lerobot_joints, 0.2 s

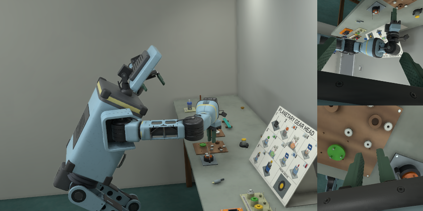R joints 121 24 -84 84 -91 94 37, 571 -104 870, 0 1 -100, 40 -92 -1, 23. L joints 118 58 -26 136 119 -81 13, 325 152 1153, 29 -73 -62, 95 29 11, 110. Torso joints 326. Base. Camera -54 -1865 1645, 18 94 -29, 97 -22 -8
{"right_j1.pos": 121.0, "right_j2.pos": 23.7, "right_j3.pos": -84.5, "right_j4.pos": 84.3, "right_j5.pos": -91.4, "right_j6.pos": 94.2, "right_j7.pos": 36.7, "right_grip.pos": 21, "left_j1.pos": 117.6, "left_j2.pos": 58.0, "left_j3.pos": -25.6, "left_j4.pos": 136.1, "left_j5.pos": 118.6, "left_j6.pos": -81.4, "left_j7.pos": 12.8, "left_grip.pos": 100, "t1.pos": 326.1, "forward.pos": 0.0, "left.pos": 0.0, "turn_left.pos": 0.0}

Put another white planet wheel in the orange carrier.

{"right_j1.pos": 119.6, "right_j2.pos": 22.7, "right_j3.pos": -85.3, "right_j4.pos": 83.5, "right_j5.pos": -93.1, "right_j6.pos": 92.5, "right_j7.pos": 39.8, "right_grip.pos": 21, "left_j1.pos": 117.5, "left_j2.pos": 58.1, "left_j3.pos": -25.5, "left_j4.pos": 136.2, "left_j5.pos": 118.7, "left_j6.pos": -81.4, "left_j7.pos": 12.7, "left_grip.pos": 100, "t1.pos": 326.2, "forward.pos": 0.0, "left.pos": 0.0, "turn_left.pos": 0.0}
